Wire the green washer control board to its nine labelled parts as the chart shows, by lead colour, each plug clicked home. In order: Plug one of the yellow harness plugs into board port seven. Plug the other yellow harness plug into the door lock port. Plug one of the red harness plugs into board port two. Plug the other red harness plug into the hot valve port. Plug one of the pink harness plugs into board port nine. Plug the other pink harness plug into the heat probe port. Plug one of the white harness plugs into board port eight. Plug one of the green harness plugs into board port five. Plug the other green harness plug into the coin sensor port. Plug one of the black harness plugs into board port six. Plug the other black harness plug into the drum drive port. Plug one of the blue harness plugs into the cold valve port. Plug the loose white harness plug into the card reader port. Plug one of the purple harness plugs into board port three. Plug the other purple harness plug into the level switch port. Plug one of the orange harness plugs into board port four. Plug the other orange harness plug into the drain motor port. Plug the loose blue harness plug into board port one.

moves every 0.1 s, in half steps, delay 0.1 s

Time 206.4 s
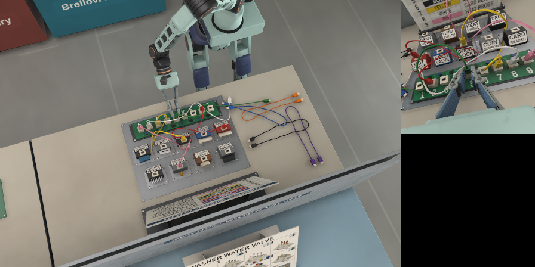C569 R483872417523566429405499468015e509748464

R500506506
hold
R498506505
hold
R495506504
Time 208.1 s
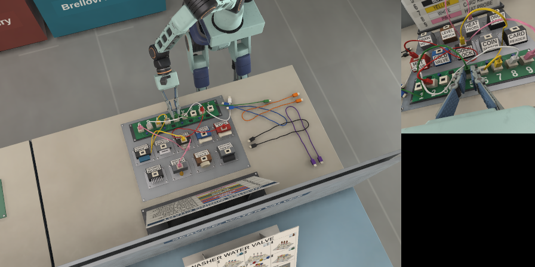C569 R482873417523567429405499469015e509749464

R500512504
R500514504
R500516504
R500518504
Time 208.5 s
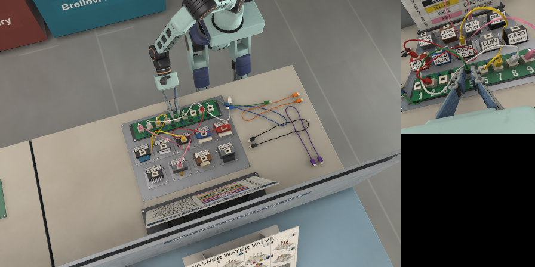C569 R482873417523566428405499469015e508750463

R500520504
R501518504
R500518504
R500522504
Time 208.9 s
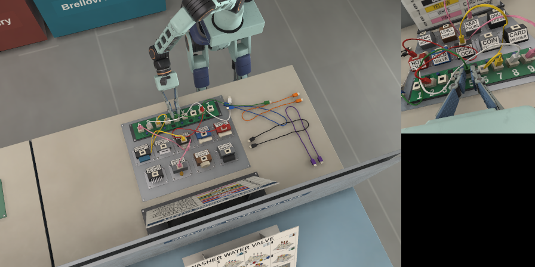C569 R482875417523565428405499469015e507751463

R500526504
R499502498502500499500
R500502500504500500500
hold
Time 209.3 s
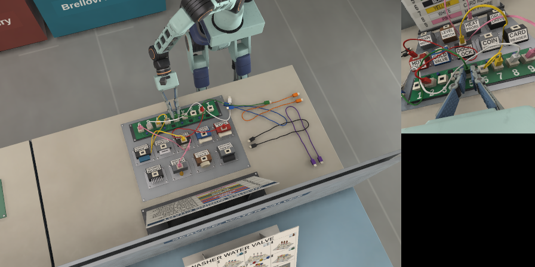C569 R482875417524565428405500469015e506751463

hold
hold
hold
R501502502504500500510
R501502504505500502509
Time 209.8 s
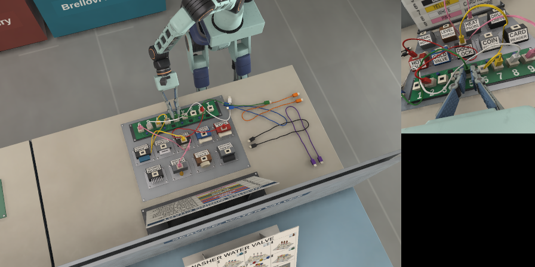C569 R482875417523566428405500469015e507751463

R501500502503500501500
hold
R498498501
R497488514
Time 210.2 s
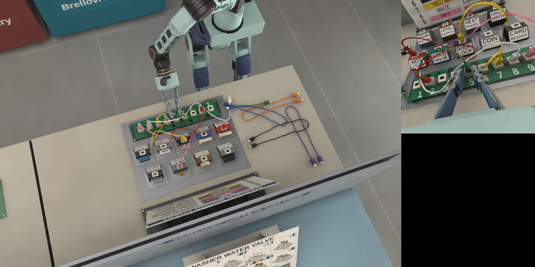C569 R482875418523567430405500469024e508750463

R492472529
R487448544
R487428553500498500500
R504408542504484500500
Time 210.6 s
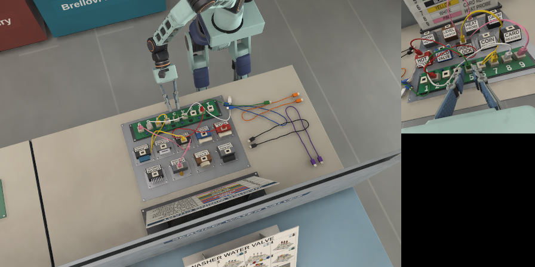C569 R480867425523567430405500469024e508745468

R526400518510466503500
R546414492516444509500e560458526
R559436474522424513500e552484496
R568456464521416515500e546500480
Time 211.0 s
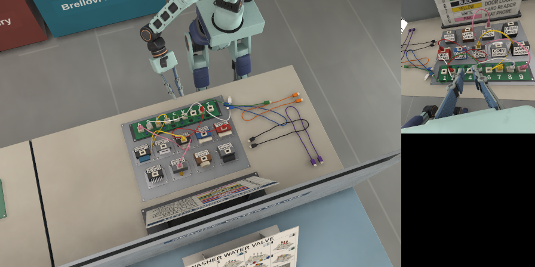C569 R487847428539574445419499442024e518733478

R572468465518416519500
R577472467515416522500
R578476469511416523500
R578482473505418524500
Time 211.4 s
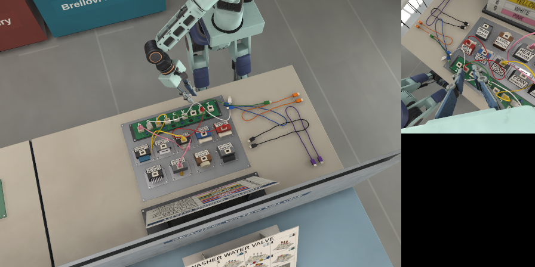C569 R502840420548587485469501405024e529733474

R580486475501418523500
R582488480497418525500
R582490485494418524500
R580492490490418523500
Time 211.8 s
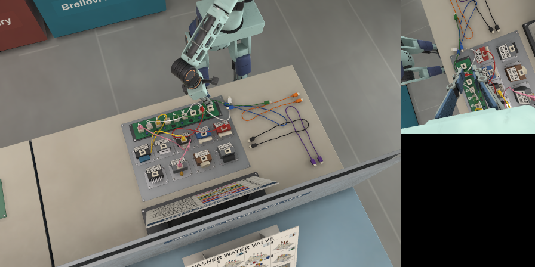C569 R520837416531594511530501405024e540732473

R579496492485418521500
R577498499481420518500
R575500505481420516500
R572502508477420513500
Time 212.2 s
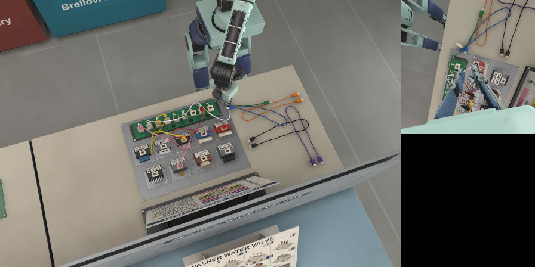C569 R537836414508599512579501439024e550728481

R572504512475418508500
R569506516474418504500
R563510518472420500500
R560514521474422495500
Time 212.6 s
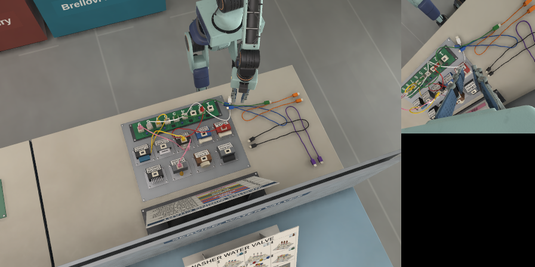C569 R552837417500600494600500497024e552722495

R559514524475424491500
R554516522476426488500
R547518522480430487500
R540518519484438487500
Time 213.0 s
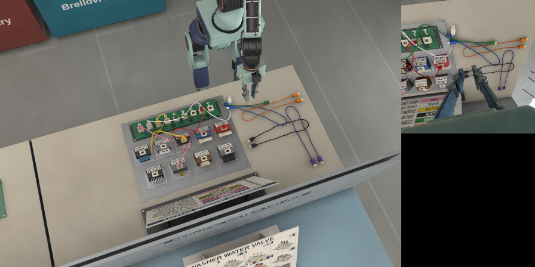C569 R564841422514597479585499552024e548719505

R535518516486446486500
R533520519488446485500
R533524519489444483500
R535528518492442480500
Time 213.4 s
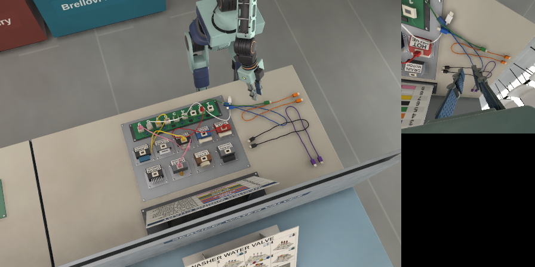C569 R572845426532592479557499582024e546719505

R539534521491436478500
R543548522492428475500
R546560525495424472500
R541570522499432475500
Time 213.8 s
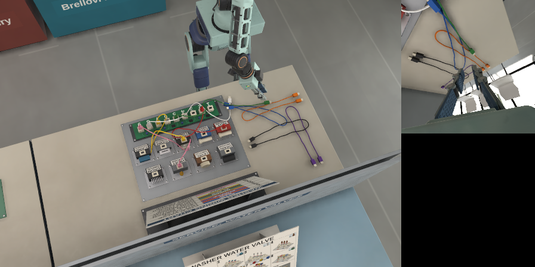C569 R581854431554584497510497599024e545723489

R533576519501448480500
R521570515500470489500e499558416
R513562510500488496500e501544444
R505544507e500528468
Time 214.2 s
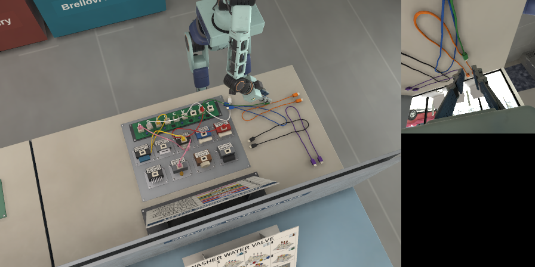C569 R587870435562577517477497597024e543737466

R501528504498500501500
R501514502
hold
R500500500
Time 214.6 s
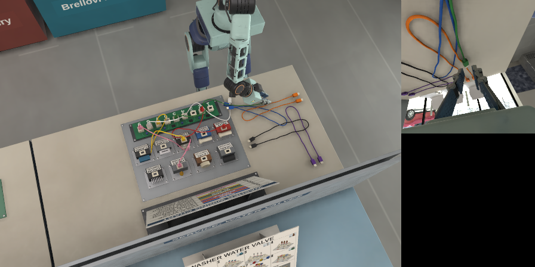C569 R588875435562577517476498597024e543742461

hold
R500500500500500500503
R500504500500502500503
R502510499500506500500
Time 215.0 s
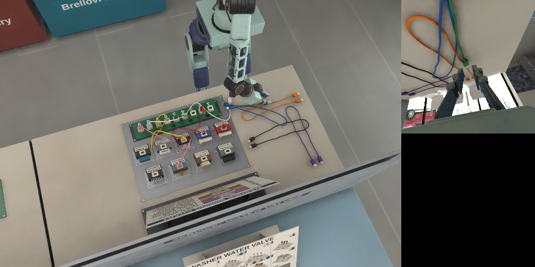C569 R588875435562577517476498597027e543742461

R502512499500508500500
R502510499497508499500
R502510499497508499500
R500512500
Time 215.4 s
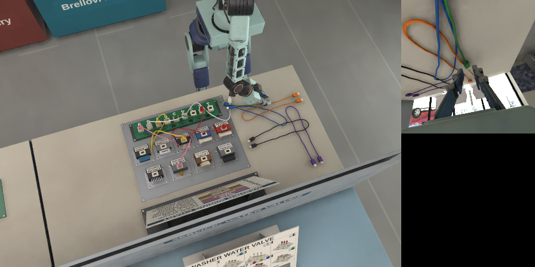C569 R588878435563577513482499598027e542742460

R500512500500502500500
R500512500
R500510500
R499508498
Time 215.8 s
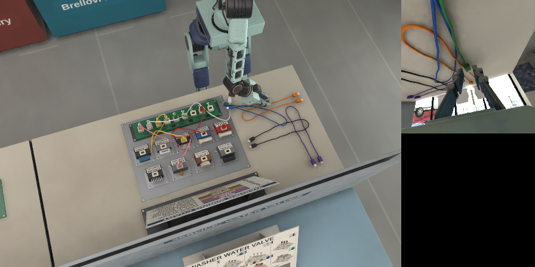C569 R588880435563576512483499599027e541744458

R500508500
R500508500
R500506500
R500506500
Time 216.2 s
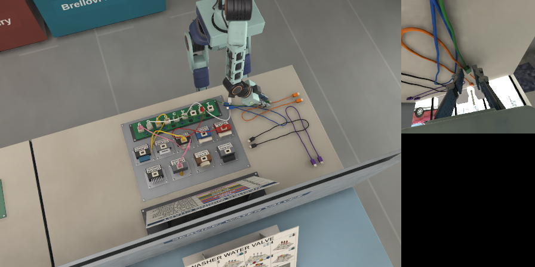C569 R588882435563576512483499599027e540745457

hold
R500500500
hold
hold
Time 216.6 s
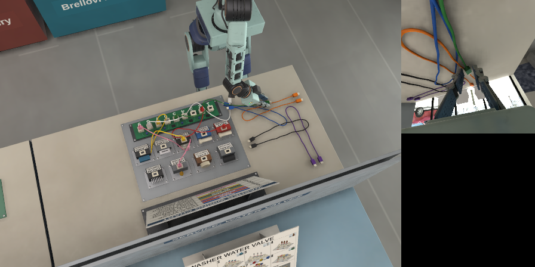C569 R588882435563576511483499599027e540746457

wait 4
R500496500
R500494500500500500473
hold
R500498500
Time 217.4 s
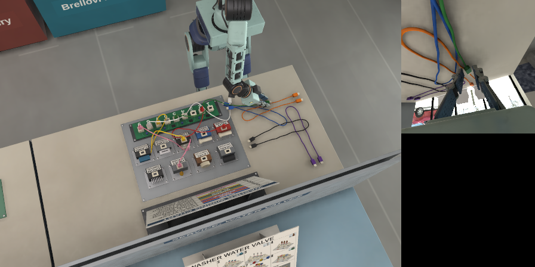C569 R588882435563576511483499599025e540745457

hold
hold
hold
hold
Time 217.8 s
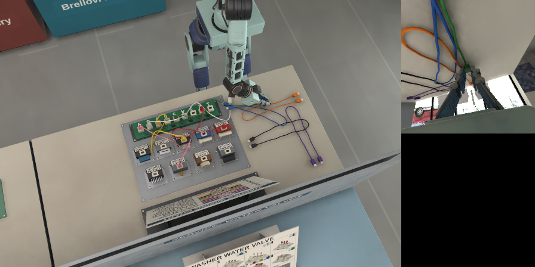C569 R588881435563576511483499599015e540745457

hold
R499494503
R497490508
R491494516
R488498524
R490500528
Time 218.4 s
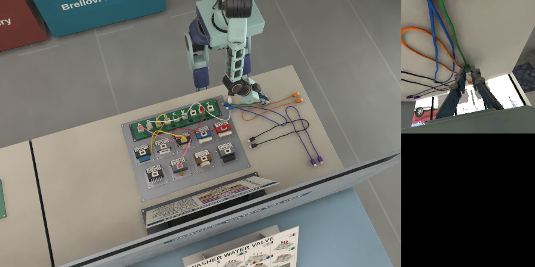C569 R587880437563577511484499599015e540744459

R491500525
R492504518
R495508509500500500510
R497506503500500500509
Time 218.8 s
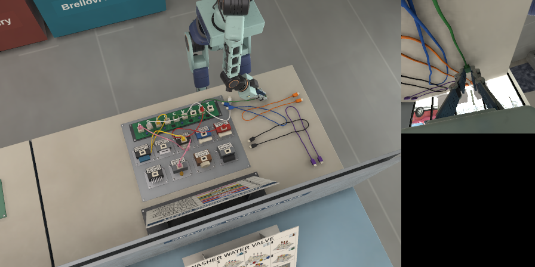C569 R585880442563576511484499599015e538743460

hold
R500500500
R500498500
R500482500
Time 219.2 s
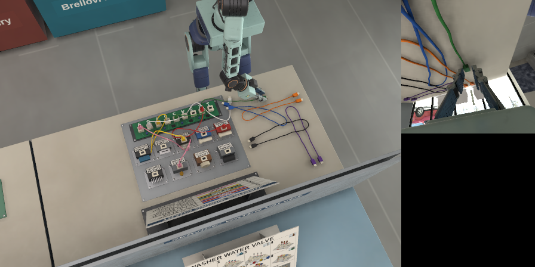C569 R585881443564576511484499599024e537743459

R500466500
R502468499
R501482497
R501492497500500500500
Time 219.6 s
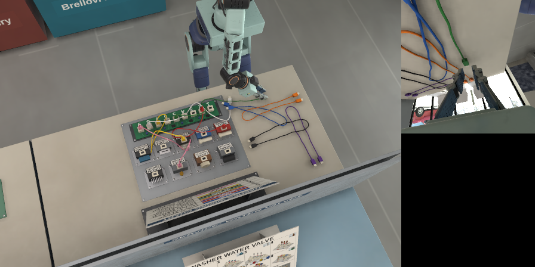C569 R585875442563577511484499599024e538739464

hold
R500500500
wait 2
R500506500500498500500
R499510498498494501500
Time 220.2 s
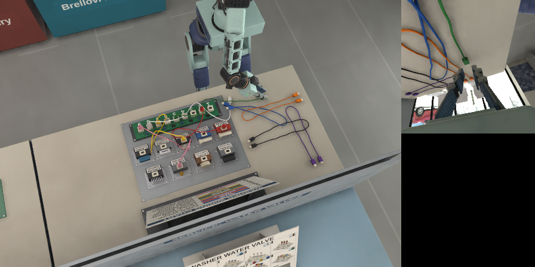C569 R585875442563577511484499599024e539738464

R499512498498492501500
R499510498500494500500
R499510498500494500500
R499512498
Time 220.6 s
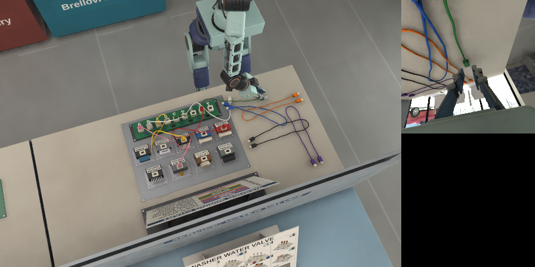C569 R585877442563577513479500598024e539740462

R499512498500498500500
R499510498
R500510500
R500510500
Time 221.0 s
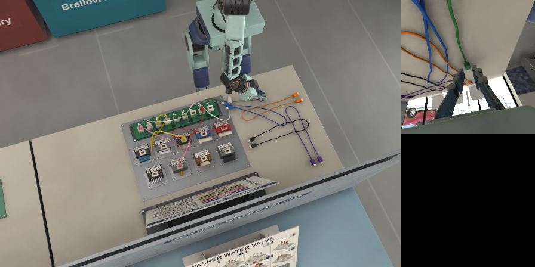C569 R585880441562577515477500597024e539743460

R500510500
R500508500
R500506500
R498506501
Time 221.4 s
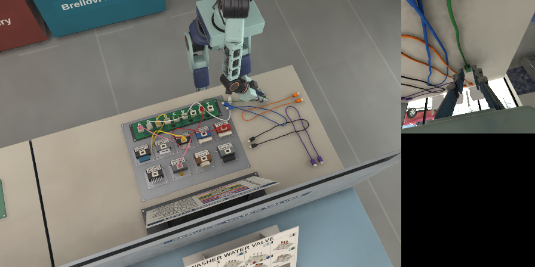C569 R585882441562577515477500597024e538744458

R498506501
R500504500
R502504499
R500504500
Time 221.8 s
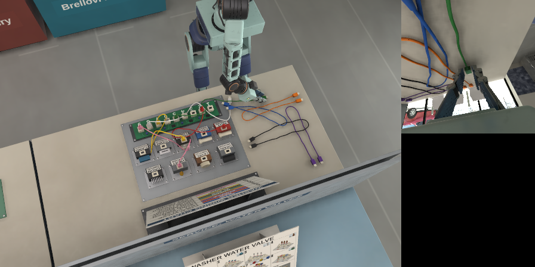C569 R585883441562577515477500597024e538745458

R500500500
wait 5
R503500501
R504500500500500500476
R504500500
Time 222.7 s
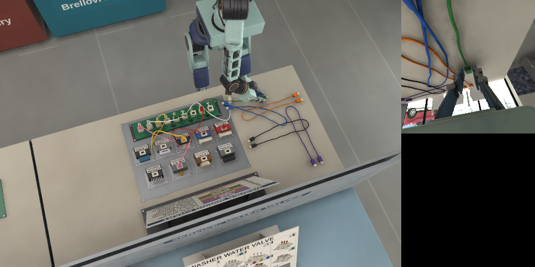C569 R585883441562577514477500597024e538745458

hold
hold
hold
hold
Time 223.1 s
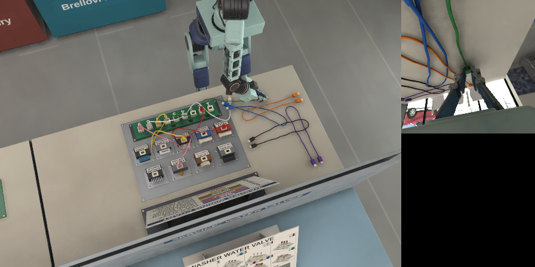C569 R585883442562577514477500597015e538745458

R500496500
R498478501
R496456500
R490430496501504502500
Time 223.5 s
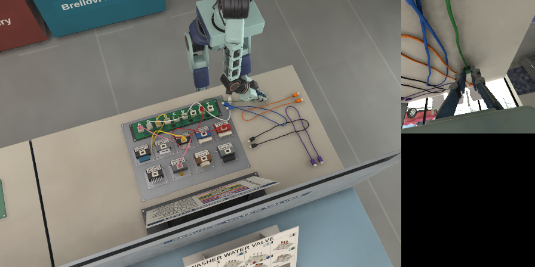C569 R585881441562577514477500597015e538743459

R484410491501510502500
R471396488499528509500
R459394484500546517500
R451402481502560521500
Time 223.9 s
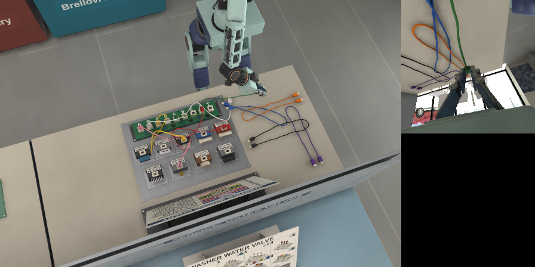C569 R581862440561579507488500599015e540729477

R448418478504568522500
R449436475509568522500
R453448474511564522500
R457458472509556518500
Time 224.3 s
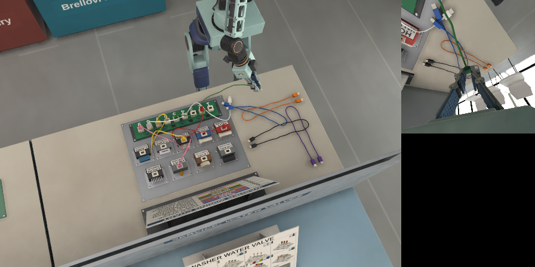C569 R570844435544588483536499593015e543718507

R457464474510554515500
R455470475514556514500
R454472471517560515500
R450472466519564514500
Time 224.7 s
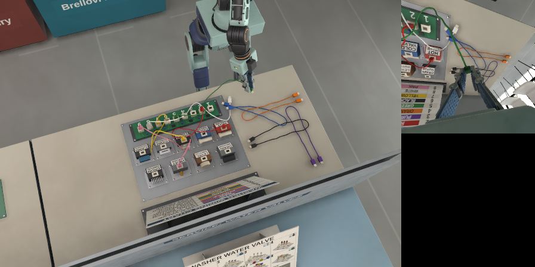C569 R561835430525594476571499570015e544717517

R445474464522568513500
R439478460525574509500
R435480457526578507500
R431482456527580504500
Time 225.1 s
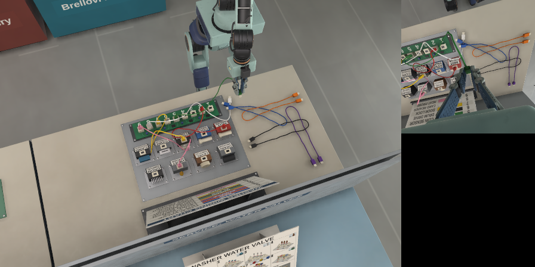C569 R549829422506599485596499527015e544718510

R428486455528580500500
R426490454526580494500
R427494456524580490500
R425496459525580486500
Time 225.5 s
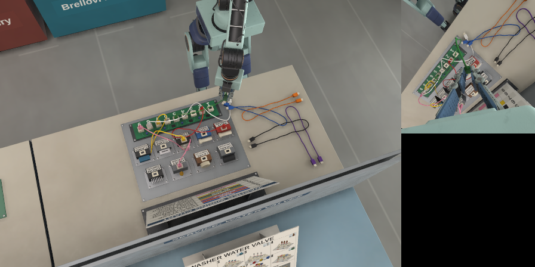C569 R533826412502600504594499467015e543723490

R423500458521580483500
R421506458518580480500
R422508460515580477500
R421512463511580474500
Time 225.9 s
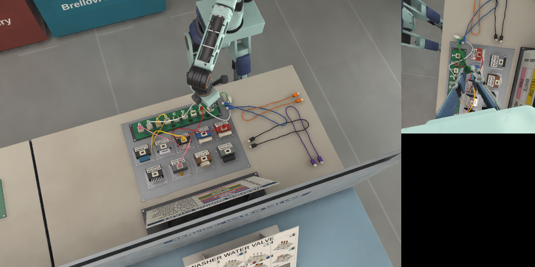C569 R517826403520597515559500419015e534733471

R421514465507580474500
R422518466502580473500
R425522468498578473500
R425528469493580473500
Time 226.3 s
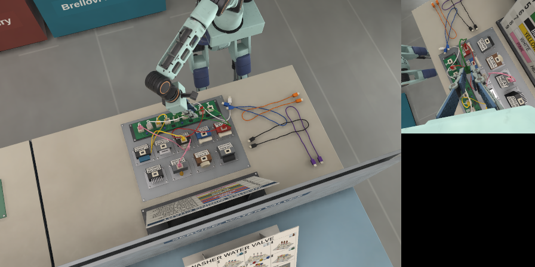C569 R500829395544590502503500400015e520744463

R426532471490582474500
R431538472487582477500
R433544473485582478500
R438554473482582481500
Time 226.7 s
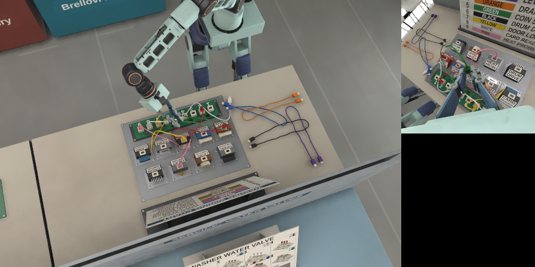C569 R484836389552579467447500415015e508747466

R443564475479578485500
R451574481481566490500
R460578486487550494500
R476572493493528499500
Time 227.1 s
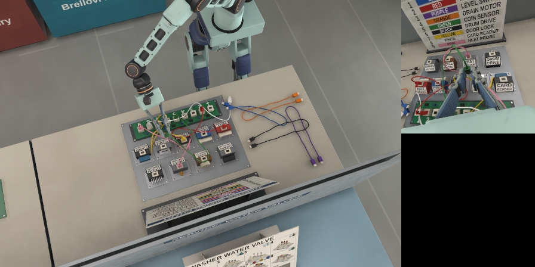C569 R472849383534565432410501456015e503747470

R488560496498512501500
R497544497501504502500
R499528498
R499514498
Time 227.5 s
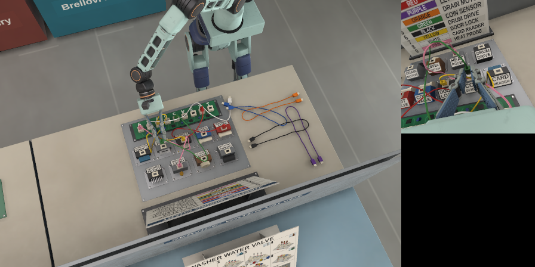C569 R468862382525562426405501469015e498752467

hold
hold
hold
R500502500
R501506497498500501500
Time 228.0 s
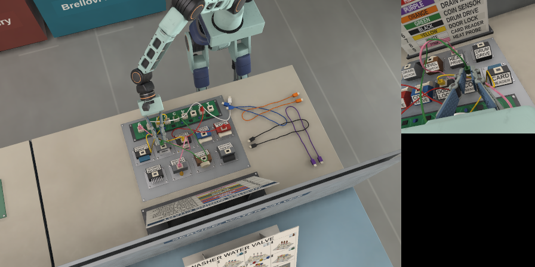C569 R468864382525563426405501469015e498753466

R503510497
R503512497
R500510496499498503500
R500510496
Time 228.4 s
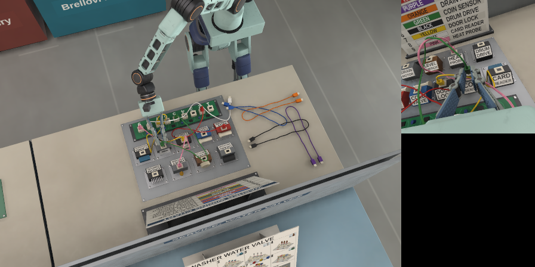C569 R468866381524562426405500469015e497755466

R502512495
R503512497
R500512500
R499508503
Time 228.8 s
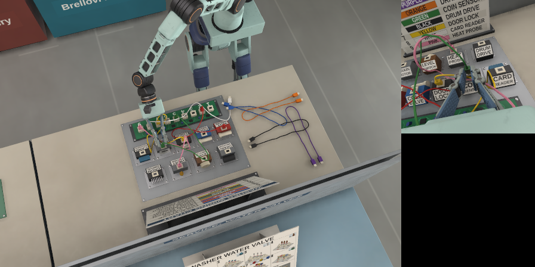C569 R468868380525562426405499468015e497756465

R500504506
R502500510
R503500512
R503500512
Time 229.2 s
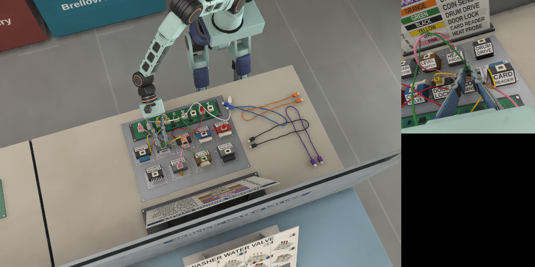C569 R469869381524562426405499468015e496756465

R502500510
R502500510
R503500512
R501500508
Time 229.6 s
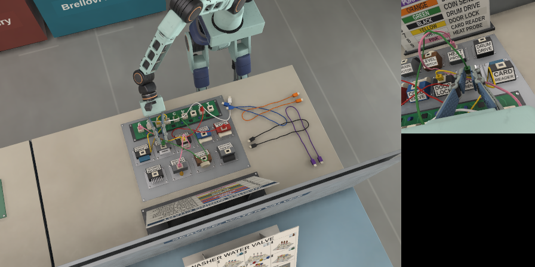C569 R469869384524562425405499468015e496755466

hold
R499500498
R500500494
R498500490
